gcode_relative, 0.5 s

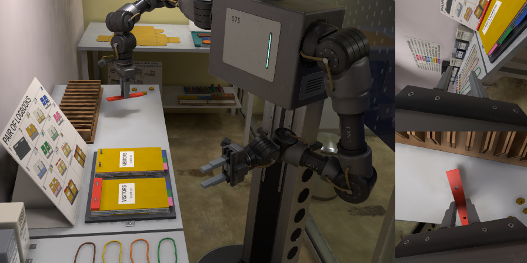R 221 -568 941, 0 0 -100, -16 -99 0, 23. L 365 113 969, 99 -6 -10, -10 1 -100, 40. Base. Camera 1024 861 1616, -57 -68 -46, -78 62 5

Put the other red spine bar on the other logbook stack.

T1 G91 G1 X73.3 Y94.8 Z-0.1 A0.1 B0.0 C20.2 S11.8
